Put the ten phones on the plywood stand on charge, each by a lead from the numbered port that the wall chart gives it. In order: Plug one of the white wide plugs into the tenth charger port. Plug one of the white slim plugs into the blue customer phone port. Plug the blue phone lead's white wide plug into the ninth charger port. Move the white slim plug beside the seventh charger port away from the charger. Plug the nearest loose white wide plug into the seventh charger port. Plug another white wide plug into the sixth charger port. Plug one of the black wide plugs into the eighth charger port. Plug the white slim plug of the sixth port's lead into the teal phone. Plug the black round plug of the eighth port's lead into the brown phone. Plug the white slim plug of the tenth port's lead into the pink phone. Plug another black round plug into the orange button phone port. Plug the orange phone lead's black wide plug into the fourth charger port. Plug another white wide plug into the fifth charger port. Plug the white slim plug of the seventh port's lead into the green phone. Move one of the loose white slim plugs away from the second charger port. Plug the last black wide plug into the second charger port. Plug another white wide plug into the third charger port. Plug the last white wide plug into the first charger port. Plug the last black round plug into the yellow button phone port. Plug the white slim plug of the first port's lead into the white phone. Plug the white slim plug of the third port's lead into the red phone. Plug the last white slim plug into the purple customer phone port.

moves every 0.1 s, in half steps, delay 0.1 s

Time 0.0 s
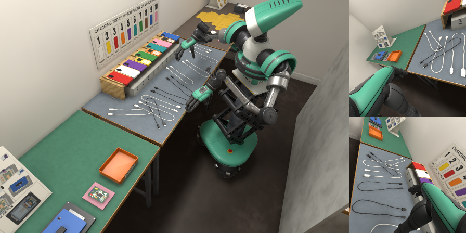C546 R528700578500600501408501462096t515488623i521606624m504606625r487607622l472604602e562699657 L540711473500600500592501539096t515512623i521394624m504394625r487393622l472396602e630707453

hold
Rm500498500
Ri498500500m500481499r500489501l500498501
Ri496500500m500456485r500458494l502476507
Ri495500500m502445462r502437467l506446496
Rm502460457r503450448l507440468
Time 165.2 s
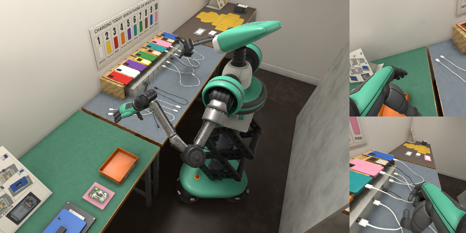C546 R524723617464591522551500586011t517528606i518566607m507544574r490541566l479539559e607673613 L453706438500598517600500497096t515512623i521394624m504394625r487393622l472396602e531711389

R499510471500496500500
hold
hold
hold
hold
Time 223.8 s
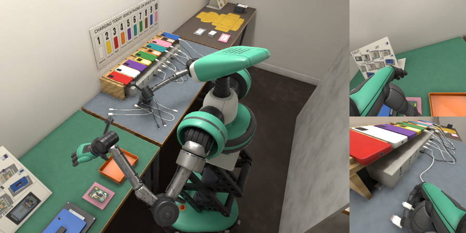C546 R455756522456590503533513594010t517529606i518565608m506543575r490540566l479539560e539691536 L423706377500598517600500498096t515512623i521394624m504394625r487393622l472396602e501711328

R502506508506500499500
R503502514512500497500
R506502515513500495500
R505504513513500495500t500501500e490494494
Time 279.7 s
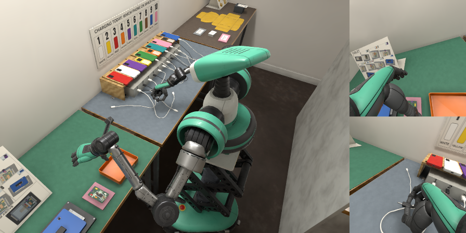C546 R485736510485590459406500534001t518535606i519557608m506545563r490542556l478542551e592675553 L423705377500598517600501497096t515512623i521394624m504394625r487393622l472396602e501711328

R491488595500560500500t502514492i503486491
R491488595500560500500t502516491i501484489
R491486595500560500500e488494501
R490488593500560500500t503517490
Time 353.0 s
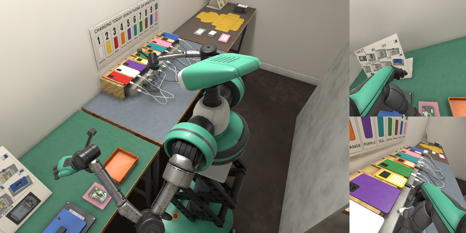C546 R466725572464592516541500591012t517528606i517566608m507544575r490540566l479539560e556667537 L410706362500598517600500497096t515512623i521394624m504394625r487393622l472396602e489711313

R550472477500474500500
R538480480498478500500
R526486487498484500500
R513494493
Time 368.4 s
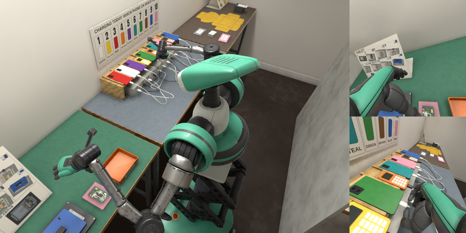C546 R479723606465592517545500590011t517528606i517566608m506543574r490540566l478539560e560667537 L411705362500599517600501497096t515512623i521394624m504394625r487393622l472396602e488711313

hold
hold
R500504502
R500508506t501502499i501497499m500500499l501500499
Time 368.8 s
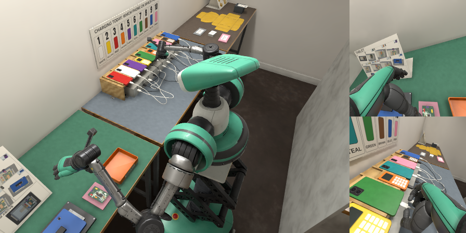C546 R479723607466592518545500589011t517528606i517566608m506543574r490540566l478539560e560667537 L411706362500598517600501497096t515512623i521394624m504394625r487393622l472396602e488711313

R498514509t500501500i500498500m500501500l501500500
R498516509498500499500t500502499i500498499
R498518507t500504499i500497499m500500498r500501498l500501498
R499516504t500500501i500500501m500500501r501500500l500501500
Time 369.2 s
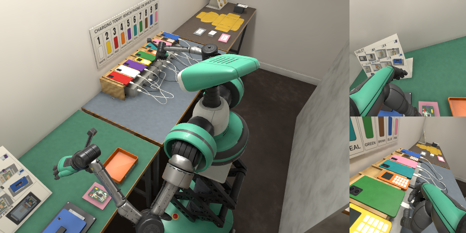C546 R479726608466592517545500589009t517530606i518564607m506544574r490540566l479539559e558668537 L411706362500598517600501497096t515512623i521394624m504394625r487393622l472396602e488711313

R500512500i500501501m500500501r500500501l500500501
R500506500
Rt500499500
hold
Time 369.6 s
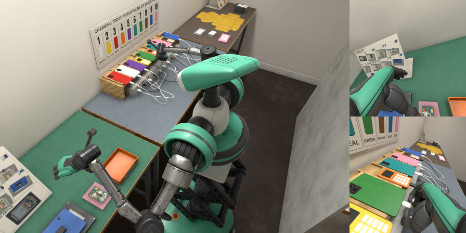C546 R478729609466593517545500589009t517530607i518565608m506544574r490540566l479539560e557669537 L411706362500598517600501497096t515512623i521394624m504394625r487393622l472396602e488711313

R502500500
hold
Rt500503500i500497500
Rt500505500i500495500
Ri500495500
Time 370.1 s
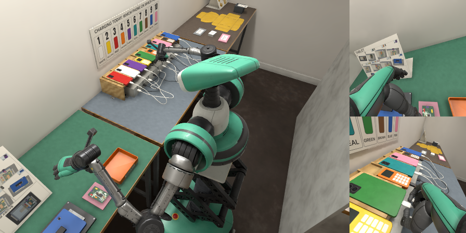C546 R478729609466593517545500589008t517530606i518564608m506544574r490540566l479539560e557669537 L411706362500598517600501497096t515512623i521394624m504394625r487393622l472396602e488711313

Ri500495500
R500500500t500499500i500495500
Rt501500499i501497498l500500499
Rt501507495i502492494m500500497r500500497l500500498
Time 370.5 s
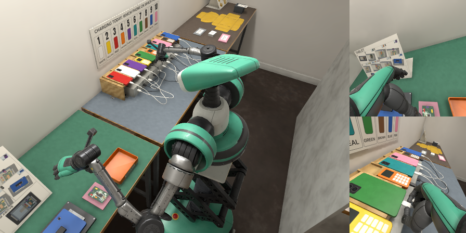C546 R478729609466593517545500589003t517534607i518559609m506544574r490540566l479539560e557669537 L411706362500598517600501497096t515512623i521394624m504394625r487393622l472396602e488711313

Rt502514492i503487491l501500497
R498498500t502515491i503486491m500500497r500500497
R498498500t502516492i503484491m500500497r500500497l501501497
Rm500500497r500500497
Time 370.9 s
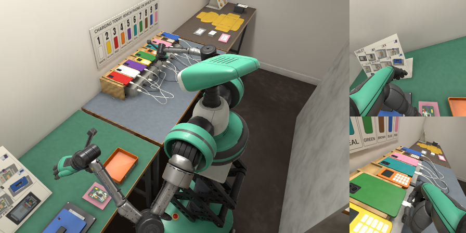C546 R478730609466593517545500589001t517535605i518558607m506544571r490540563l479539557e557669537 L411706362500598517600500497096t515512623i521394624m504394625r487393622l472396602e488711313

Rm500500497r500500497l500500498
Rm500500497r500500497l500500498
hold
Rm500500497r500501497l500501498
hold
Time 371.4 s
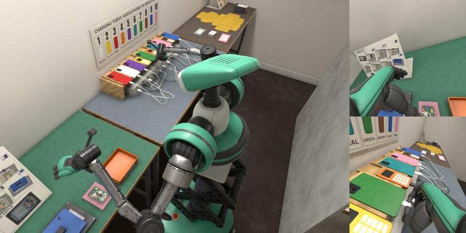C546 R478730609466593517545500589000t518535605i519557608m506544566r490540558l478540553e557669537 L411705362500598517600501497096t515512623i521394624m504394625r487393622l472396602e488711313

R496498501
R494498501500498498500m500501498r500501499l500501499
R492498502
R492498502500498498500
R490498502r500501499l500501499
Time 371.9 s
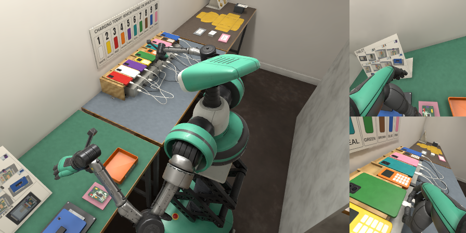C546 R478729609467593516545500590001t517535605i519557608m506545563r490541557l478541552e556669537 L411705362500598517600501497096t515512623i521394624m504394625r487393622l472396602e488711313

R490498502500496500500
R490498502
R490498502500498500500
hold
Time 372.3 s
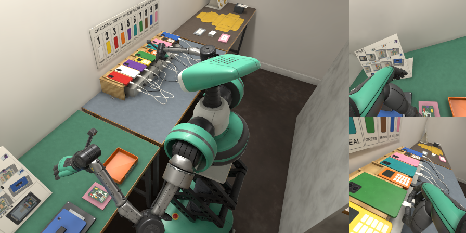C546 R478729609467593516543500590001t516535605i519557608m506545563r490542556l478542551e556669537 L411705362500598517600501497096t515512623i521394624m504394625r487393622l472396602e488711313

hold
R490498502500502498500
R490498500499506494500
R490498500497506495500
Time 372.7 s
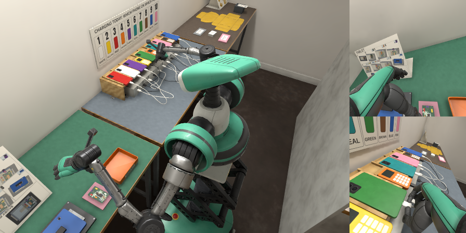C546 R478729609469594516545500589001t516535605i519557608m506545563r490542556l478542551e555669537 L411705362500598517600501497096t515512623i521394624m504394625r487393622l472396602e488711313

R490498500497506495500
R490498500497506495500
R490498500497506495500
hold
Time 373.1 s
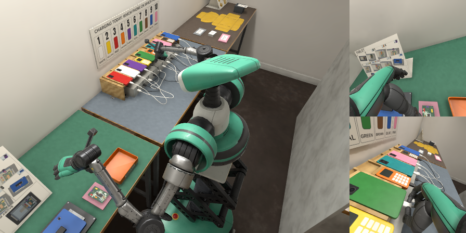C546 R478729609473595515549500587001t516536605i519557607m506545563r490542556l478542551e551669536 L411705362500598517600501497096t515512623i521394624m504394625r487393622l472396602e488711313

hold
Rt505515492i503484490r499501500
hold
hold
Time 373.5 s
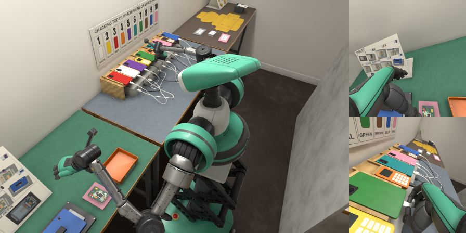C546 R478729609474596515550500587001t516535605i519557607m506545563r490543556l478542551e549669535 L411705362500598517600501497096t515512623i521394624m504394625r487393622l472396602e488711313

R490500502500502500500
hold
R490500500500504500500
R490500500500504500500
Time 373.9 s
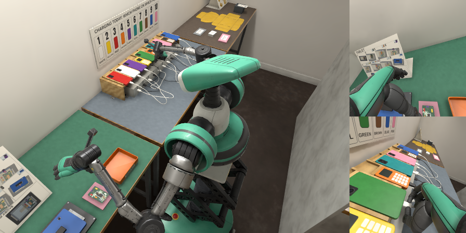C546 R478729609475596515551500586001t516535605i518557607m506545563r489543556l478542551e549670535 L411705362500598517600501497096t515512623i521394624m504394625r487393622l472396602e488711313

R490500502500504500500
hold
R490500502500502498500
R490500502
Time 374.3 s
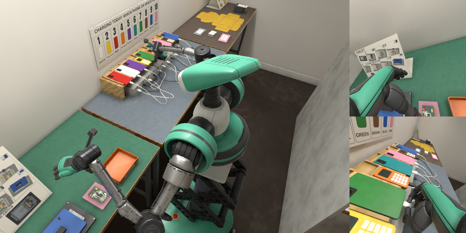C546 R478729609475596516554500584001t516535605i518557607m506545563r489543556l478542551e548670535 L411705362500598517600501497096t515512623i521394624m504394625r487393622l472396602e488711313

R490500502500500500500t506516491
hold
Rt505512494i503488493
R492500502t502504498i501496498
R496500501t500499500i500501500
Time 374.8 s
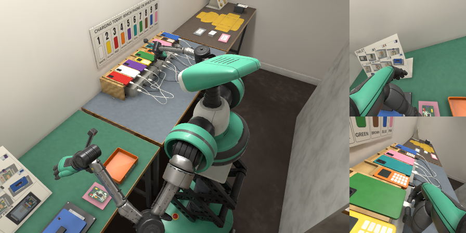C546 R478729609476596516554500584001t516535605i518557607m506545563r489543556l478542551e547670535 L411705362500598517600501497096t515512623i521394624m504394625r487393622l472396602e488711313

R498500500t500499500
R500500500t500498500i500501500
R502500500t500497500i500501500
R504498499t500494501i499506500m500500502r500499501l500499501
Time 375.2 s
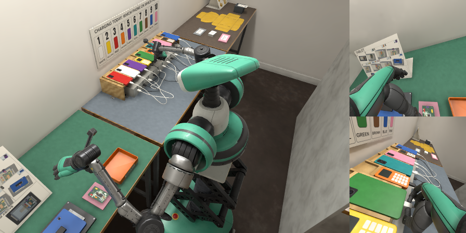C546 R478729609475596516554500584004t515533605i518560608m506545563r489543556l478542551e548670535 L410706362500598517600500497096t515512623i521394624m504394625r487393622l472396602e488711313

R506492499t501494501i499507499m500499506r500500503l501498505
R505484495t501497501i499505500m500498507r500499504l500499503
R502472485t502500500m500499507r501497504l501498505e513478501
R498462474m500500505r500498505l500500503e515474501
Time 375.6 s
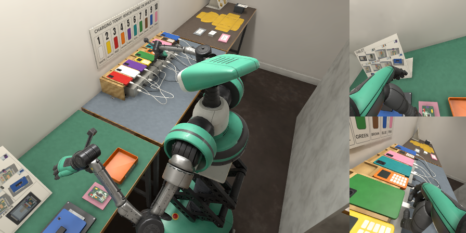C546 R479727608475596516554500584012t516528607i517566607m506543569r490542560l478541554e549669535 L411706362500598517600500497096t515512623i521394624m504394625r487393622l472396602e488711313

R486456454500500502500r500499505
R473462433500498502500i500499500m500500502l500500502
R458472414503496503500r500500502
R451490401503494503500
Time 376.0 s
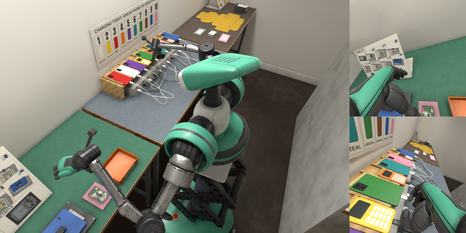C546 R476719599474595516553500585011t517528606i517566608m506543573r490540565l478540558e553664536 L411706362500598517600500497096t515512623i521394624m504394625r487393622l472396602e489711313

R444504392501492506500r500500501l501500501e484494496
R443516386501492506500e473494492
R443520388501492506500l501499501e467500490
R447520396501494506500e464506488
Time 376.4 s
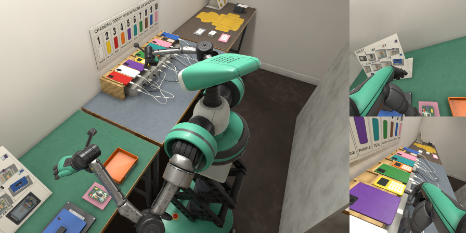C546 R462720573469594518548499587011t518529606i517566608m506543574r490540566l479540559e550663535 L411706362500599517600500497096t515512623i521394624m504394625r487393622l472396602e489711313

R455516412501494506500e466502488
R466514430501496504500e466504488
R478508454e479500491
R487506472
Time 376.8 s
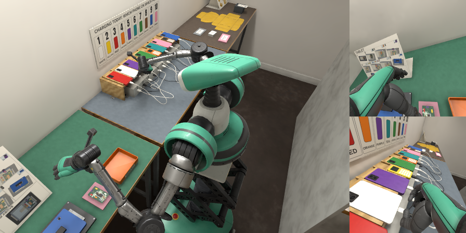C546 R454723557466592518546499589011t518528606i517566608m506543574r490540566l479539560e542664532 L410706362500598517600500497096t515512623i521394624m504394625r487393622l472396602e489711313

R495502489500498500500
R499500496
hold
hold
R499502504498502500500t500502499i500498499
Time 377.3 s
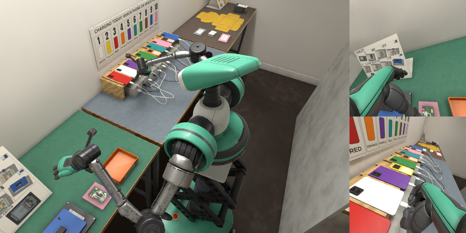C546 R452724553465592518545499589011t518528606i517566608m506543574r490540566l479539560e540664531 L411705362500598517600501497096t515512623i521394624m504394625r487393622l472396602e489711313

R498506507498504499500t500504499i501496499m500500498r500501498l500501498
R498512507500504498500t500501500i500499500m500501500r500501500l500501500
R498516509500504498500t500499501l500500501
R500518506m500500502r500500501
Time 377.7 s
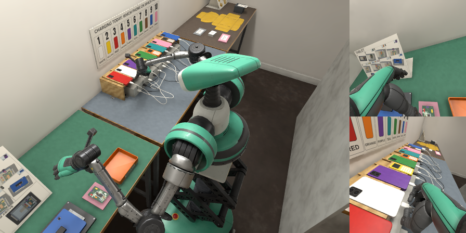C546 R452726555467593518547500588008t518531606i518564607m506544573r490541565l479540559e539664531 L411706362500598517600501497096t515512623i521394624m504394625r487393622l472396602e489711313

R499518504500502500500
R500512502
R500506500
hold
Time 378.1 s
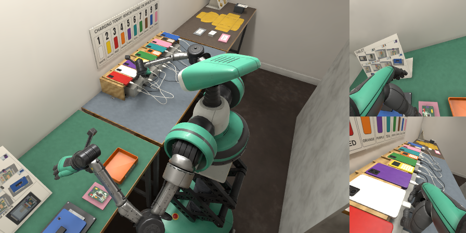C546 R452729556467593518548500588009t518529607i518564608m506543574r490541566l479539560e538666530 L411706362500598517600500497096t515512623i521394624m504394625r487393622l472396602e489711313

R500502500
hold
hold
Rt500503500i500497500
Rt500505500i501495500
